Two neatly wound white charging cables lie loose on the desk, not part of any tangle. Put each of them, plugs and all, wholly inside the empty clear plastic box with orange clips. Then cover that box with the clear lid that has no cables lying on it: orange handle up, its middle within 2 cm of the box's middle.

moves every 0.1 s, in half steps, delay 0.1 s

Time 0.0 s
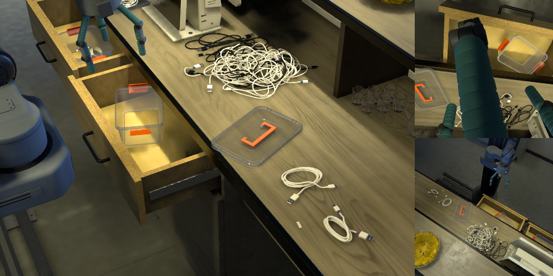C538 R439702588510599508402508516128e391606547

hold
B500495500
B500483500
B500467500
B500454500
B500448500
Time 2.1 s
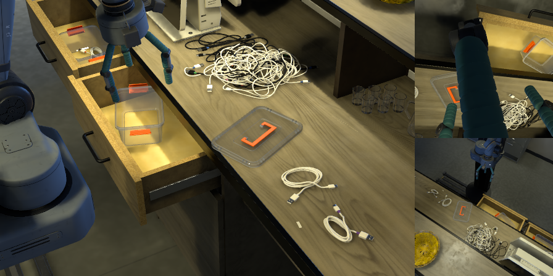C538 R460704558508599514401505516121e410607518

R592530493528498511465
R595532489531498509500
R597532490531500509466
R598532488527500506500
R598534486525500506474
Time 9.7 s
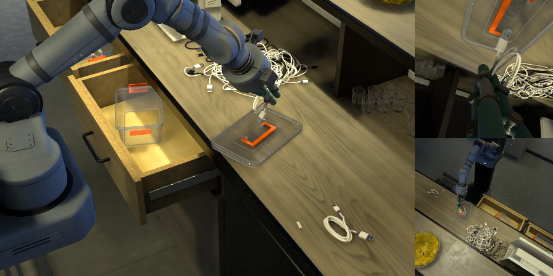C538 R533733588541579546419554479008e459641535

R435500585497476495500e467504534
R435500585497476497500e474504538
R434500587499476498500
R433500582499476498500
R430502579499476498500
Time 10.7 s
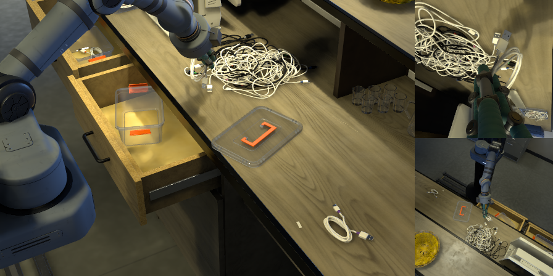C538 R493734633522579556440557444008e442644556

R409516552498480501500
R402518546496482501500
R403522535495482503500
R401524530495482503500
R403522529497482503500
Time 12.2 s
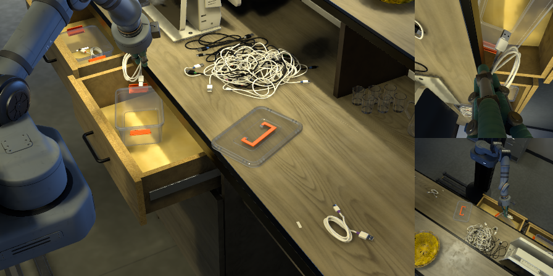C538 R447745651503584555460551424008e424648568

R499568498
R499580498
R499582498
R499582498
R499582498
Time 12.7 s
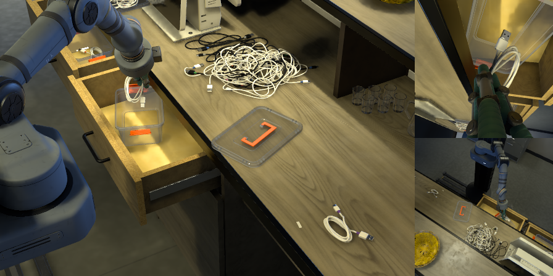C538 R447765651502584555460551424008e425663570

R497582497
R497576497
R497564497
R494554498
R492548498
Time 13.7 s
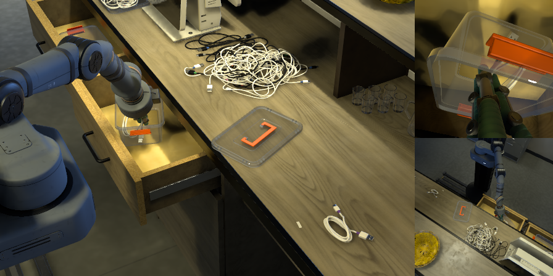C538 R444796650503584555459551424007e423693570

R500500500498500499500
hold
hold
hold
R500498500500500500522
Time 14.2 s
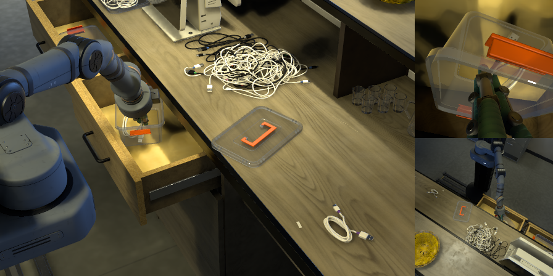C538 R443796650503584554460551424007e423693571

hold
hold
hold
hold
hold
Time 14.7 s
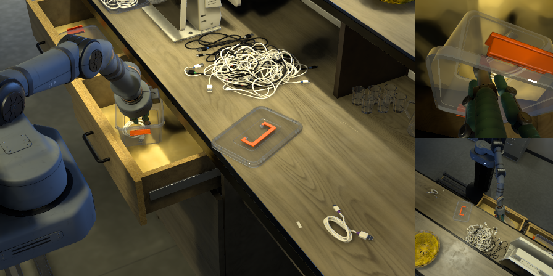C538 R443796650503584554460551424030e423693571

hold
hold
Re506492508
Re510480514
Re510482514
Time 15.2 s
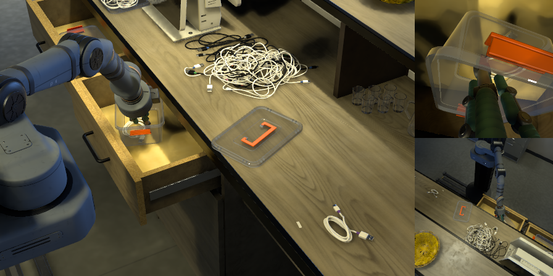C538 R444795650503584554460551424030e423692572

R499502498e510488514
Re509486511
hold
R501498498e511484512
R500480494e506472506
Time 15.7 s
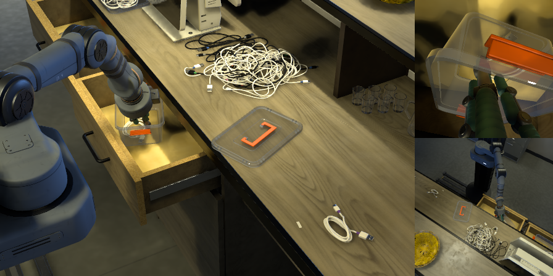C538 R443795649503584555460551424030e426687576

R501462490
R496446486
R496438484500500500504
R495436488
R494432494498500501513
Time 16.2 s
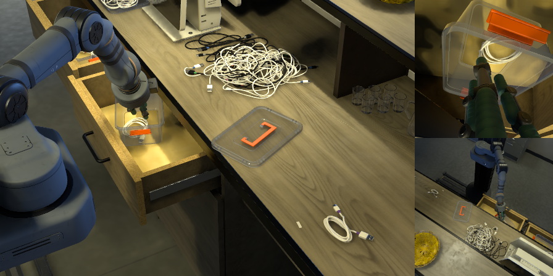C538 R443781646503583555460552424034e425673573

R490424499
R489416503500500500512
R486410504
R486412504498498501510
R491426503
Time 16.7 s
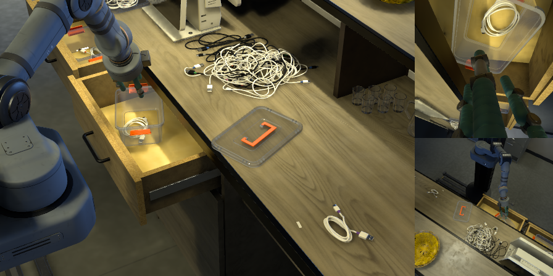C538 R440760646504583555460552424052e423655571

R493444502500500500500
R494468500
R496488501
hold
hold
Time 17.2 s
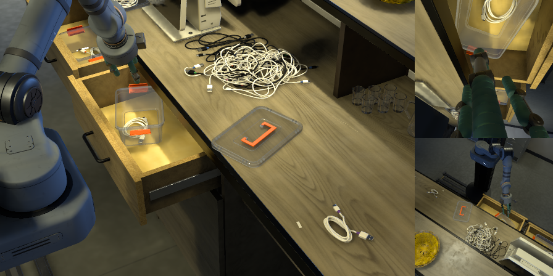C538 R438750647503584555460551424056e423643570

hold
hold
R498500501
hold
hold
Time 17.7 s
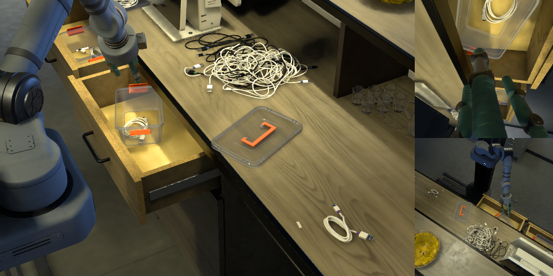C538 R438750647503584555460551424056e423643570

hold
R518488481
R538478457502498499497
R552470439505496497500
R559466430503496497500
R564470427501496496500
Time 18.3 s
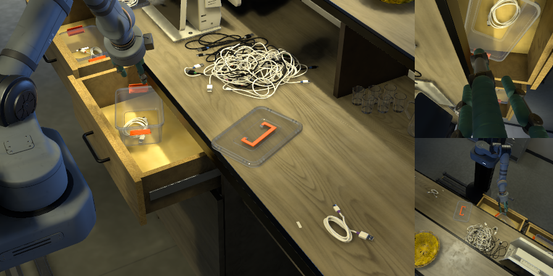C538 R445745639503582557462553425053e425640563

R566476428501496496500
R565482424501498496500
R566486422499498496500
R565490424497496495500
R569494425497496495500
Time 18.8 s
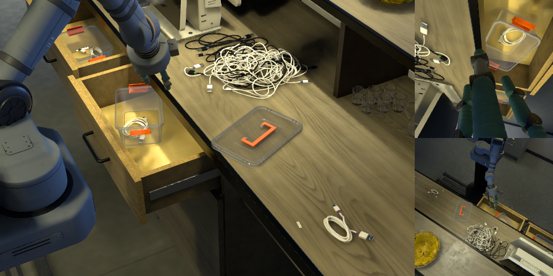C538 R464738618505581558466556425053e434633549

R569496425499498496500
R568496422498498493500
R568498422498498493500
R567500424497498495500
R569502425497496495500
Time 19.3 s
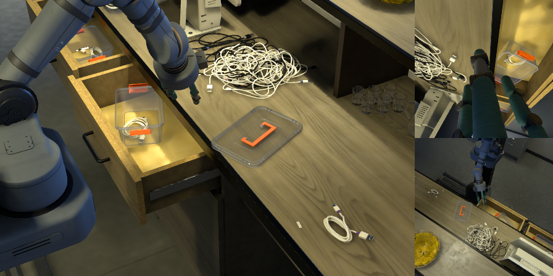C538 R483737597509581558472558423053e446630537

R569502423498496493500
R567500424498498493500
R567500424498498493500
R569500425498498493500
R569500425497498495500
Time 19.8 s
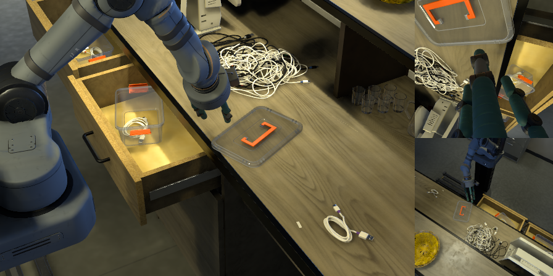C538 R502737576512582556478558421053e458630526

R568500422497498495500
R567500424498498493500
R567500424498498493500
R569502423498496493500
R569502425498496493500
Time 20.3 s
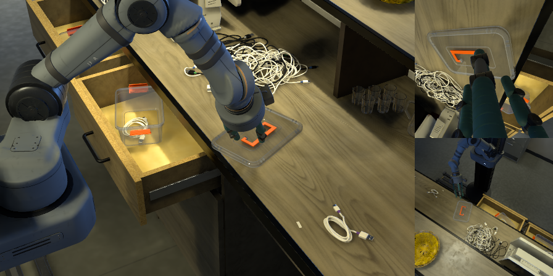C538 R522737555516582555483557420053e471633514

R569502425495498494500
R569504425493498496500
R569508425493498496500
R569510423491498495500
R569512423488498498500
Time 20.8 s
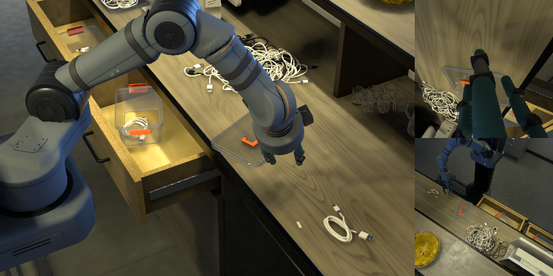C538 R541738534518584552489554417053e484637503

R568518427485496502500
R570522427480496502500
R568528427476498503500
R565532430474498504500
R555528442475498505500
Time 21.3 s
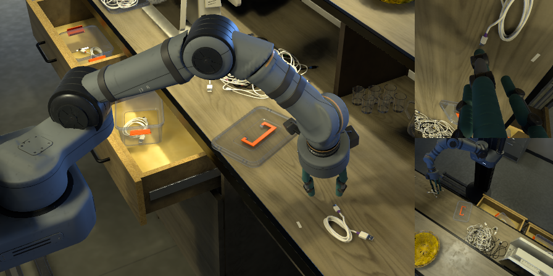C538 R562745511514592535491537407053e504647493

R546522453480498504500
R524512476487498502500
R506504494
R499500502
hold
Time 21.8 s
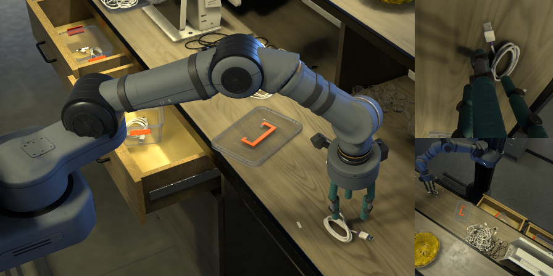C538 R570749503510597524492524403053e510652492

hold
hold
R502500501
hold
hold
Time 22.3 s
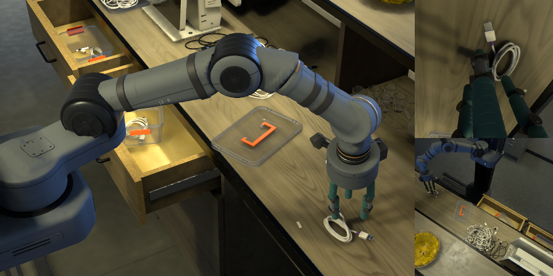C538 R570749503510597523492524403053e510652492

R500502500
hold
R500500500
R501504502495500503500
R503512503486500506500
R505520506479498508500
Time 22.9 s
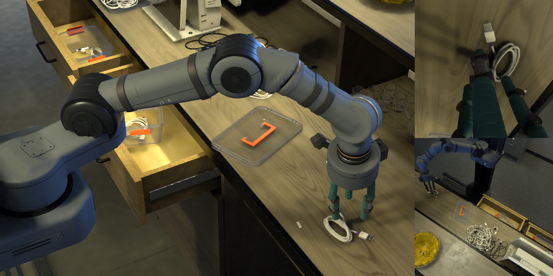C538 R570749503510597522492523403053e510653493

R506522508476496511500
R506526506476498509500
R505528504481500507500
R502528501488500505500
R500530500
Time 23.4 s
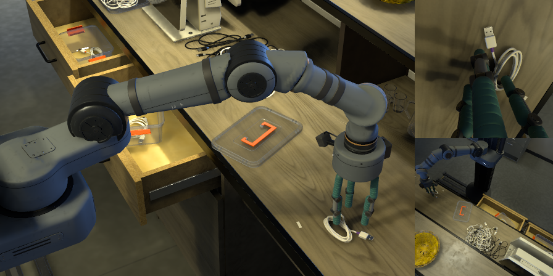C538 R572756505501600502492502400053e516661501

R500524500
hold
hold
R502504501500500500460
R502504501500500500460
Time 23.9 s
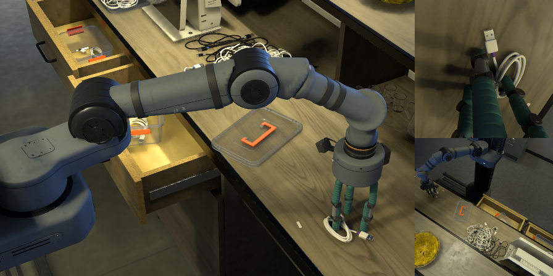C538 R571760505500600500492500400053e517665501

R502504501500500500460
R500504500500500500460
R498504501500500500460
hold
hold
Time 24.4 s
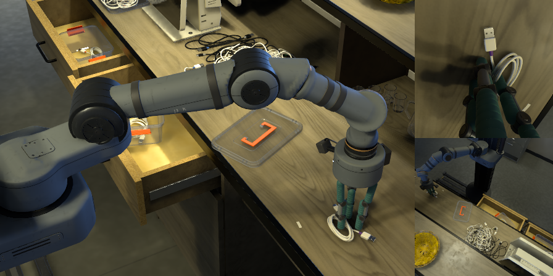C538 R572760505500600501492501400023e517665501

hold
hold
hold
hold
hold
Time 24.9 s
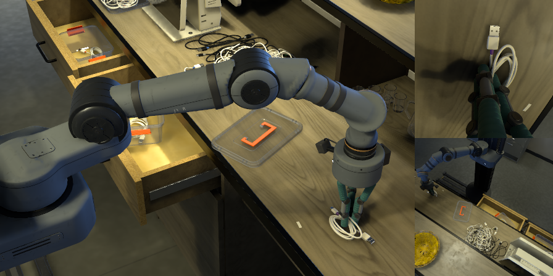C538 R572761505500600500492501400008e517665501

R500490500
R500472500
R498452499502500499500
R497440497510500495500
R495434494519500493500
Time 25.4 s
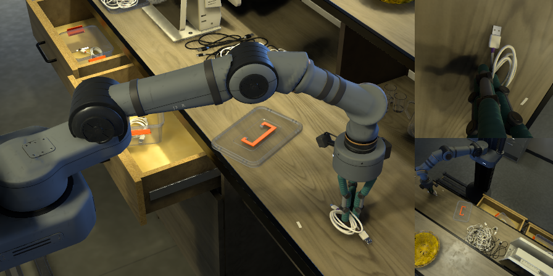C538 R571755505501600501492501400008e516660501

R494432494526500491500
R495438494526500489500
R495446496524500491500
R494464498516500495500
R498484499
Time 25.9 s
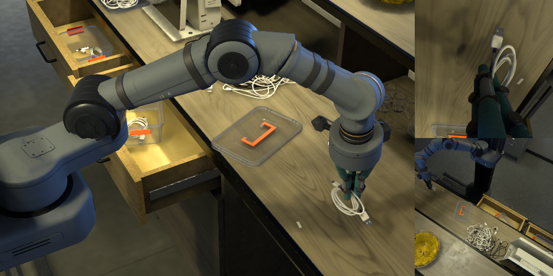C538 R570737504510597522494523403008e508645493

hold
hold
hold
R501500498501500498500
hold
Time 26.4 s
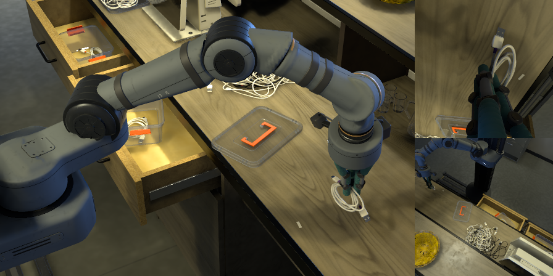C538 R570735504511596525494526404008e507643491

hold
hold
hold
hold
B500501501
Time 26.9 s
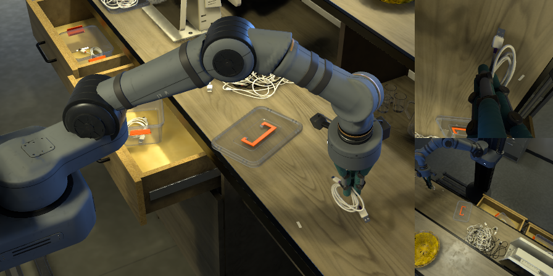C538 R570735504512596525494526404008e507643491

B500502502
B500502502
B500502503
B500502503
B500503503
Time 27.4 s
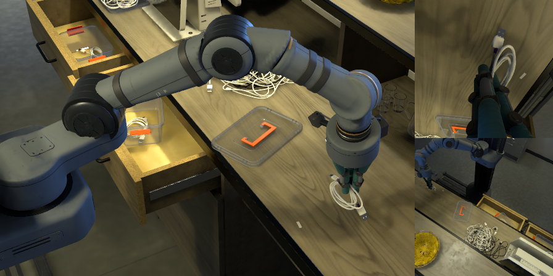C538 R569735506511596525495526404008e506643493

B500503504
B500504504
B500504505
B500504505
B500504505
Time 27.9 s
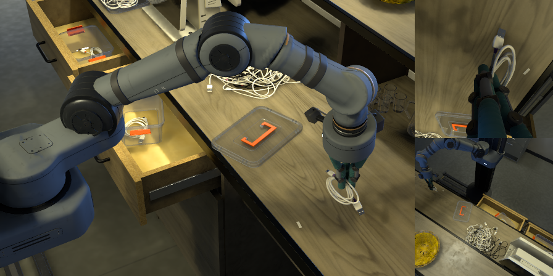C538 R568735510511596526496526404008e505643496

B500504505
B500505506
B500505506
B500505506
B501505506
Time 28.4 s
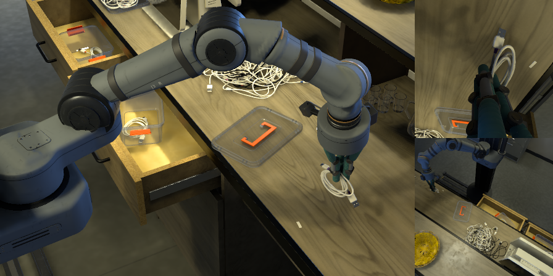C538 R566735516511596526498526403008e503643501

B501505507
B500505507
B500505506
B500505506
B500505506
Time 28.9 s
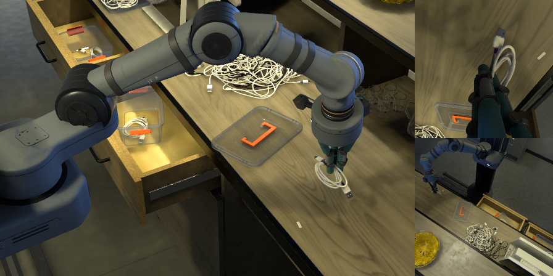C538 R563735522510596526501526403008e501643506

B501506506
B501505506
B500505506
B500505506
B500505506
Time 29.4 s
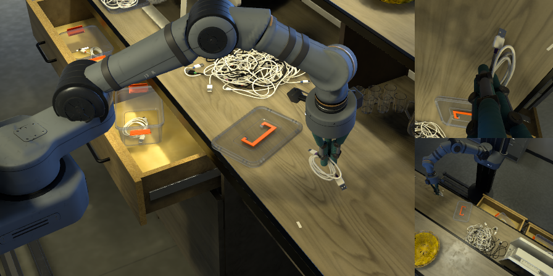C538 R561736529509596526503526403008e499643511

B500504505
B501504505
B501503505
B500503504
B500503504
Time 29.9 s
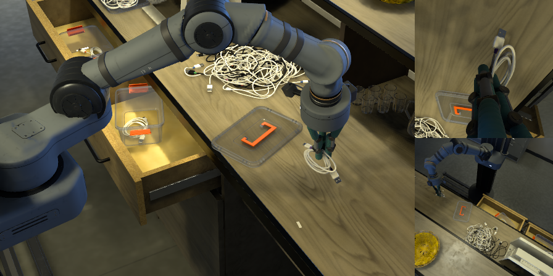C538 R559736535509596526505526404008e497643516

B500503503
B500503503
B501502503
B501501502
B500501501
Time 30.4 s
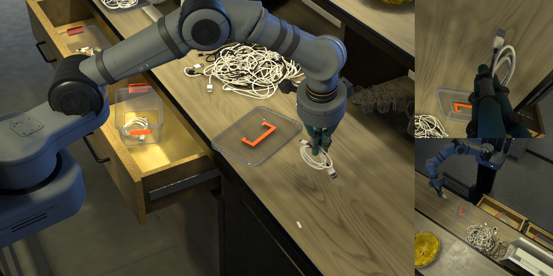C538 R557735538508596527506526404008e497643518

hold
hold
hold
B500501501
hold
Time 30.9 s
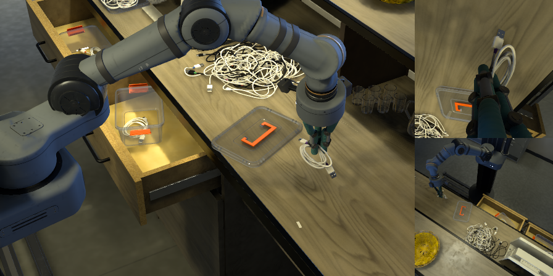C538 R557735538508596527506526404008e496643518

B500501502
B500502502
B500502502
B500502503
B501503504
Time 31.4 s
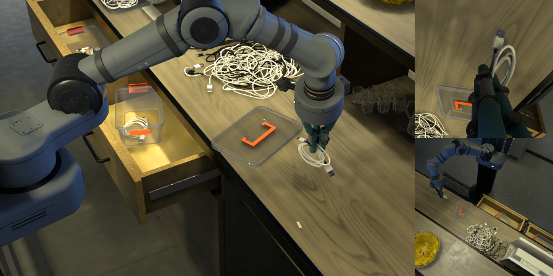C538 R556735540508596527507526404008e496643519

B501503504
B500503504
B500504504
B501504505
B501504505
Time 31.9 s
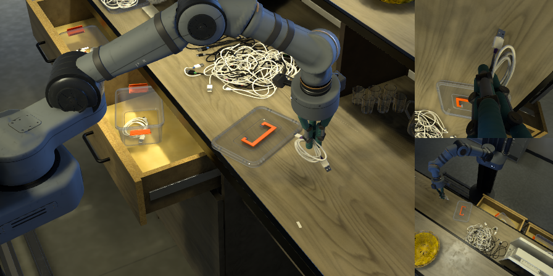C538 R555735544508596527508526404008e494643523

B500505505
B501505506
B501505506
B500505506
B501505506
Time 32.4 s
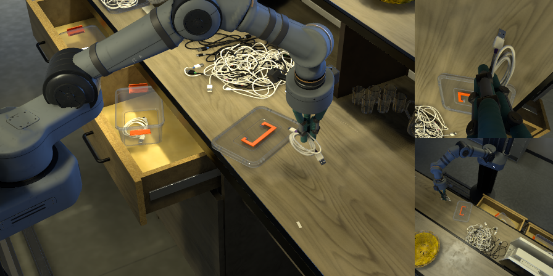C538 R552735550507596527511526404007e492643527

B501505507
B501505507
B501505506
B501505506
B501505506
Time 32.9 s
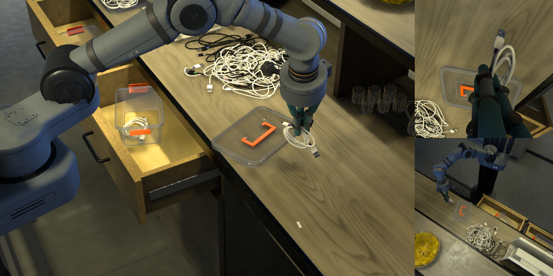C538 R549736556506596527513526404007e490643532

B501505506
B501505506
B501505506
B501505506
B501505506
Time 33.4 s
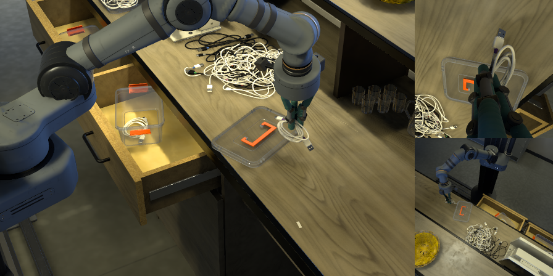C538 R546735563506596527515526405007e487643537

B501504506
B501504505
B501504504
B501503504
B501503504
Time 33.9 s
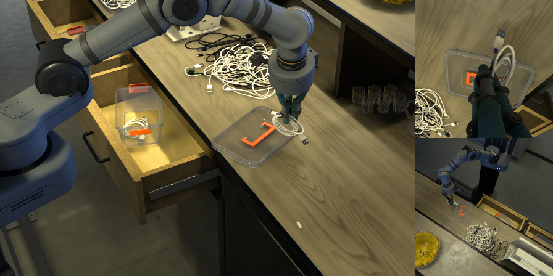C538 R543735569505596527517526405007e485643542

B501503504
B501503503
B500502503
B500502502
B500501502
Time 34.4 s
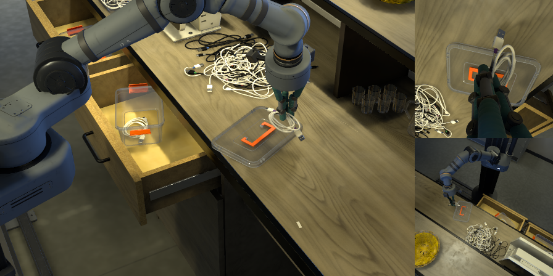C538 R542735572505596527518526405007e484643544

hold
B501500501
B501502502
B502510511
B506522527
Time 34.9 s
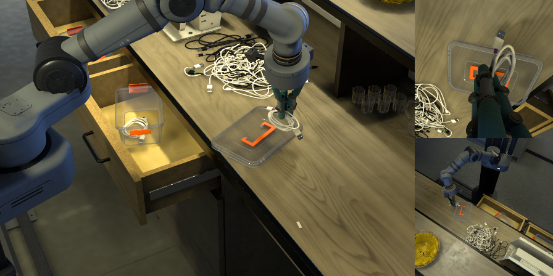C538 R541736573505596528519526405007e483643545

B509532541
B510534543
B509527534
B505513517
hold
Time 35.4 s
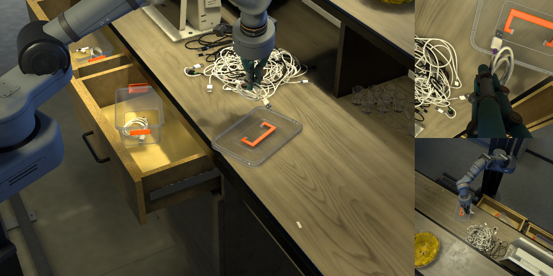C538 R521735609501596527532525409007e468643573

hold
hold
hold
hold
hold
